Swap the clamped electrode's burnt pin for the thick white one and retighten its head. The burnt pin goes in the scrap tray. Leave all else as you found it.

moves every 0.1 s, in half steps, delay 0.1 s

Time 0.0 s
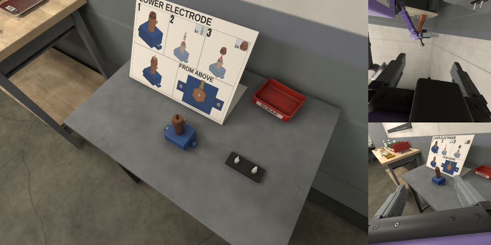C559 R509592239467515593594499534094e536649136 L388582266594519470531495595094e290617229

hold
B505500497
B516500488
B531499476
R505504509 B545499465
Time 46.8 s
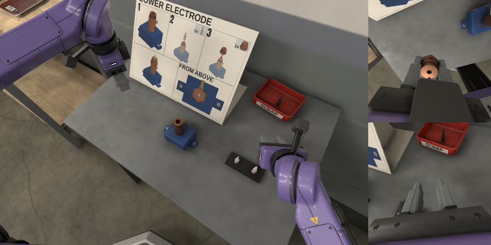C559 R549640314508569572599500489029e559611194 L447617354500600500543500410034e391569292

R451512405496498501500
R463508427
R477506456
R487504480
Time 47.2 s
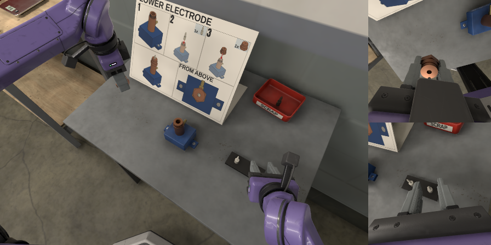C559 R541642297508570571599500489032e559616179 L447617354500600500543500410034e391569292

hold
hold
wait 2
R501510506498500500496
R502522514498500500492
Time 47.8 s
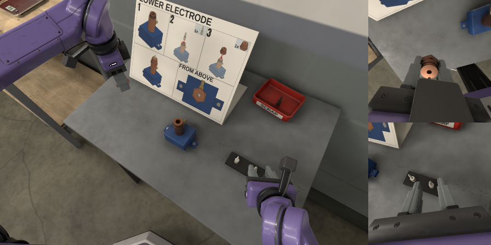C559 R540642296507571571599500490032e558617177 L447617354500600500543500410034e391569292

R503532521
R502536523500502500500
R503532521
R501526518
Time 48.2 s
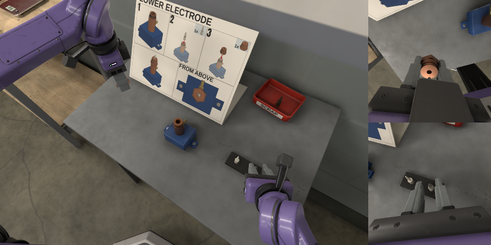C559 R540647299507571570599500489024e559616180 L447617354500600500543500410034e391569292

R500516510
R499506504500500500497
R500500500
R500498500500500500476
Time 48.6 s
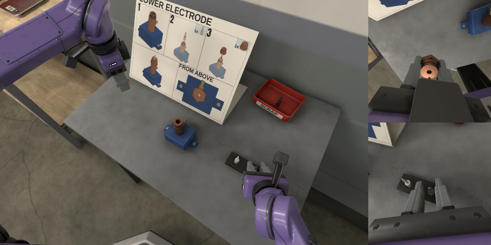C559 R540651302508571570599500489024e559616183 L447617354500600500543500410034e391569292

hold
R500500500
hold
hold
hold
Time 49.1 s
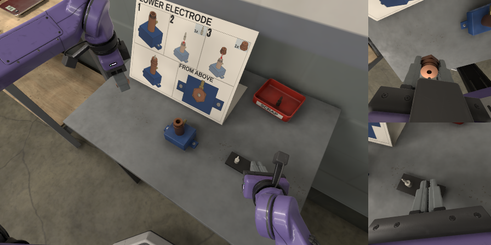C559 R540651302508571570599500489006e559616183 L447617354500600500543500410034e391569292

hold
hold
R500482500
R500462500500498500500
R498432500500494500500
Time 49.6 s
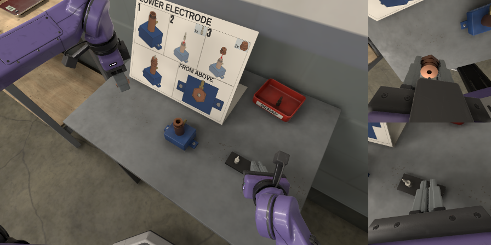C559 R540649302508571570599500489006e559616183 L447617354500600500543500410034e391569292

R496414499500490500500e497482506
R493392503500486500500e498478514
R485386508500484500500
R460392522500482500500
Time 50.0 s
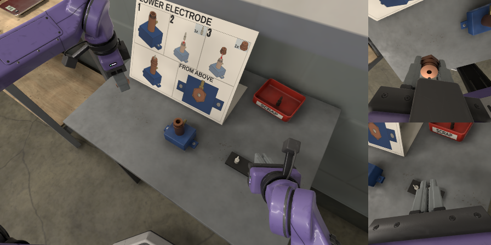C559 R540633302503571570600500495006e559613184 L447617354500600500543500410034e391569292

R433412536500480500500
R408444552500480500500
R397474560500482500500
R390494563500484500500
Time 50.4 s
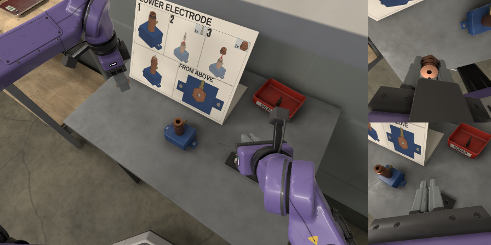C559 R527618309495572570600500508006e557604193 L447617354500600500543500410034e391569292

R388500563502484500500
R386500562502484500500
R386500564502484500500
R388500563502484500500
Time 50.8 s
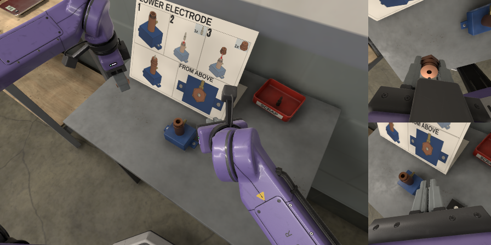C559 R507618320488572568598500518006e553597208 L447617354500600500543500410034e391569292

R395502560502486502500
R413510549502488502500
R438524534502490502500
R466532521502494500500
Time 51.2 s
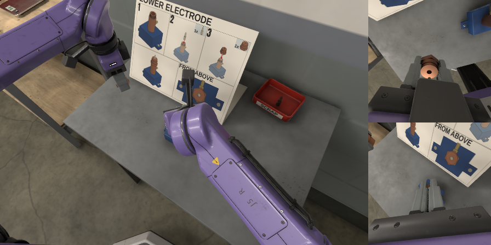C559 R488619331482572567597500526006e545593223 L447617354500600500543500410034e391569292

R487536508
R496526501
hold
hold
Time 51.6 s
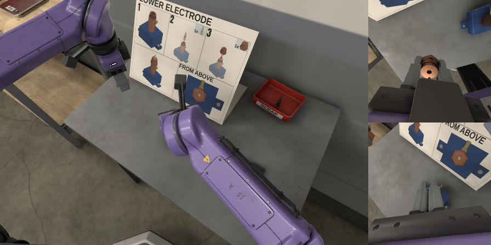C559 R485624332480571567596500528006e544595227 L447617354500600500543500410034e391569292

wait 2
R502502500
R502504500
R500508500
R500510500
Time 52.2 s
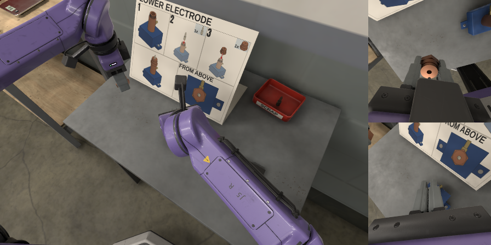C559 R486625332480571567596500528006e544595227 L447617354500600500543500410034e391569292

R500512500
R500512500
R500512500
R500512500
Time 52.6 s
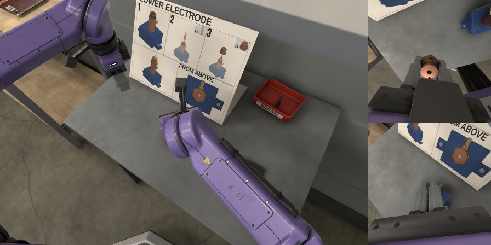C559 R486627332480571567596500528006e544596227 L447617354500600500543500410034e391569292

hold
hold
hold
R500502500500500500522
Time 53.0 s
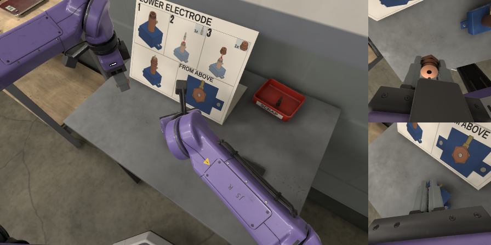C559 R486629333480571567596500528006e545596227 L447617354500600500543500410034e391569292

hold
hold
hold
R499496496 L502498498
R502486488 L516498490
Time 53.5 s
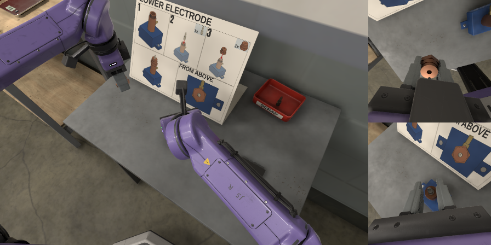C559 R486629333480571567596500528028e545597227 L447617354500600500543500410034e391569292

R508472475 L532498479
R521456459 L556498465
R538448443500502500500 L577498452
R559458435500504500500 L593498442
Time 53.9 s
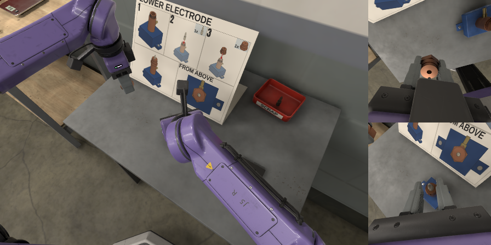C559 R487625329481571567596500528028e546595224 L452617351500600500543500410034e394569291

R582472434498508500503 L599498439
R594484436498508500500 L601498440
R598488437498508500500 L599500439
R596490437498508500500 L593502442
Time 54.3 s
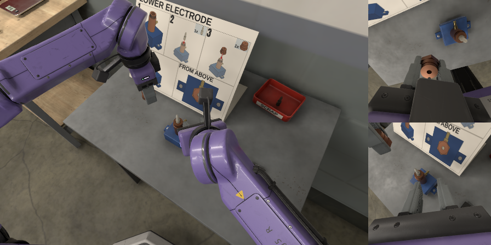C559 R500618317483571568597500524031e552597210 L470617340500600500543500410034e405571288

R594490436498510500500 L581508449
R591490440498510500500 L554524466
R584492447498508500500 L527542482
R565494460498506500500 L509546495
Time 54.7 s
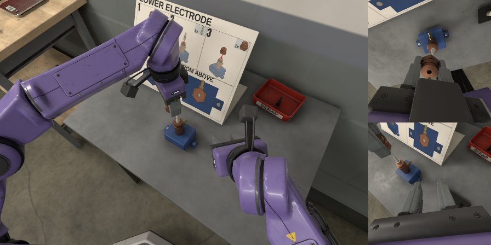C559 R517616306487571569598500519031e556602195 L485619331500600500543500410034e415576286

R543496471 L500540500
R523498484 L498534502
L498532500
L500530500e500500498
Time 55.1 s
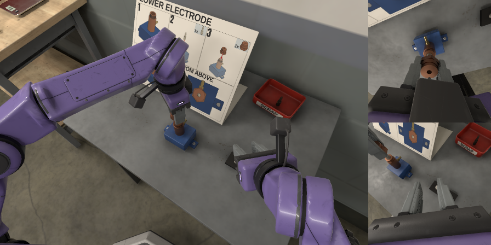C559 R527615300488572569599500516031e557606187 L486627330500600500543500410034e414576287

L500528500
L500518500
hold
hold
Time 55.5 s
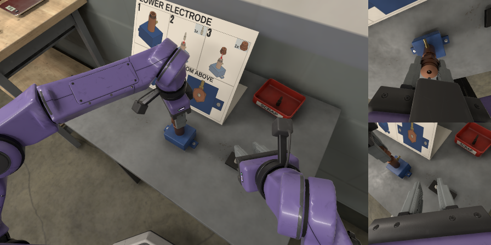C559 R527616300489572569599500516031e557606187 L486632330500600500543500410034e414576287

R500500500
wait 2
L498500500
L498504500
L498508500
L500510500
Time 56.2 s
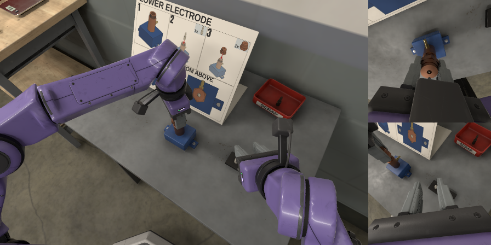C559 R527616300489572569599500516031e557606187 L486632330500600500543500410034e414576287

L500512500
L500512500
hold
hold
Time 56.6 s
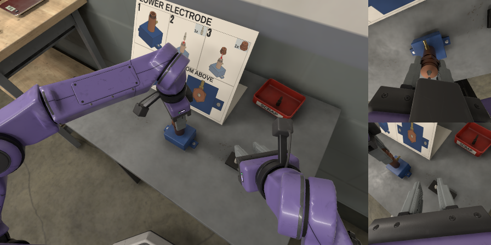C559 R527616300489572569599500516031e557606187 L486635331500600500543500410034e414576287

hold
L500502500500544500500
L500502500500590500500
L500502500500620500500
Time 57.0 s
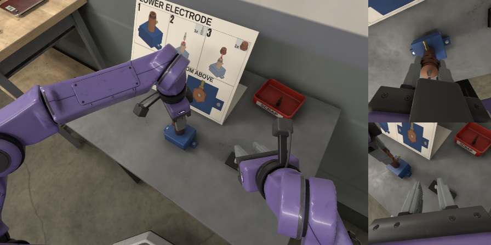C559 R527616300489572569599500516031e557606187 L486635331500600500537500407034e414576288

L500502500500626500500
L500502500500626500500
L500502500500626500500
L500502500500628500500e492506513
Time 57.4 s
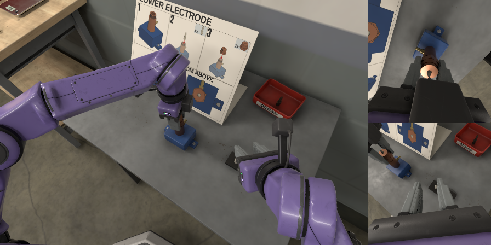C559 R527616300489572569599500516031e557606187 L486635331500600500462500408034e412578292

L498502500500628500500
L498502500500628500500
L498502498500626500500
L498502498500626500500
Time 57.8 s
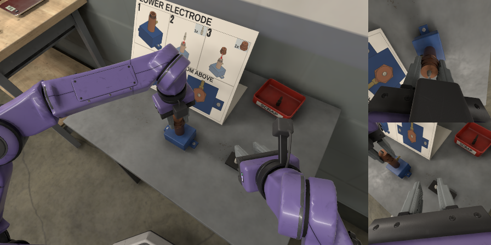C559 R527616300489572569599500516031e557606187 L486635331500600500407500464034e410579294

L498502498500626500500
L498502498500628500500
L498502498500628500500e497506506
L498502500500626500500
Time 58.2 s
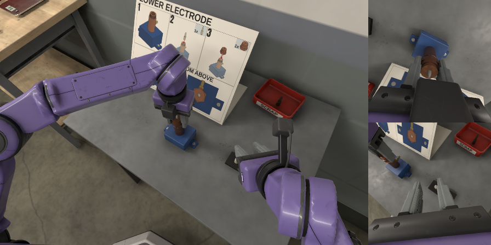C559 R527616300489572569599500516031e557606187 L486635331500600500409500542034e409581297

L498502500500626500500
L498502500500626500500
L498502500500628500500
L498502500500628500500
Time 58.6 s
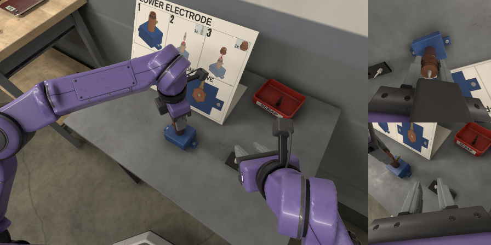C559 R527616300489572569599500516031e557606187 L486635331500600500467500594034e409582298

L498502500500626500500
L498502500500626500500
L498502500500626500500e497500504
L498502500500628500500
